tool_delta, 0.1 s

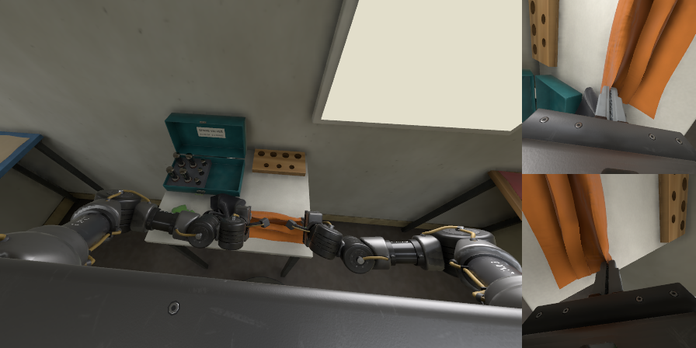R 166 700 270, -6 81 59, 7 -59 81, 2. L -49 701 288, 16 81 57, -7 58 -81, 2. Base. Head 5 55. Camera 741, 0 82 57, 100 0 0

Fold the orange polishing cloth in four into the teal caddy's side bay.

R498498499500500500498 L499501500500500499498 B500500500 E500500
